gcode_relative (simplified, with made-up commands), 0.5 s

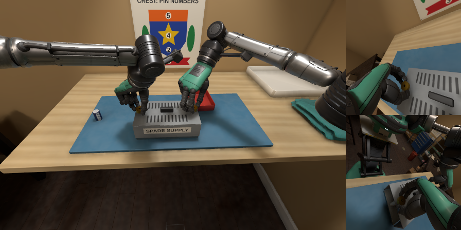R 533 -96 101, 1 -1 -100, -67 75 -1, 23, tips 16 27 125, 24 65 126, 6 66 125, -10 43 56, -22 41 51. L 533 85 99, 0 -1 -100, -73 -68 1, 23, tips 14 -27 124, 23 -67 124, 6 -64 125, -10 -43 56, -22 -42 51. Base. Head -3 33. Camera 149 -5 394, 76 -4 -65, -5 -100 1

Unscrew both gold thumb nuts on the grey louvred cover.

T1 G91 G1 X0.6 Y0.1 Z-0.8 A-0.3 B-0.6 C-57.2 S32.6
T1 M100 (thumb) -0.8 -4.8 0.0
T1 M100 (index) 0.1 5.7 0.1
T1 M100 (middle) 0.0 2.8 0.0
T1 M100 (ring) 0.2 -2.0 7.6
T1 M100 (little) -0.4 -0.8 5.5
T2 G91 G1 X-1.3 Y-1.0 Z0.2 A0.1 B-0.1 C-57.1 S28.2
T2 M100 (thumb) -0.5 3.6 -0.6
T2 M100 (index) 0.0 -0.3 0.0
T2 M100 (middle) 0.0 -4.3 0.1
T2 M100 (ring) 0.1 0.5 2.3
T2 M100 (little) -0.1 0.2 1.7
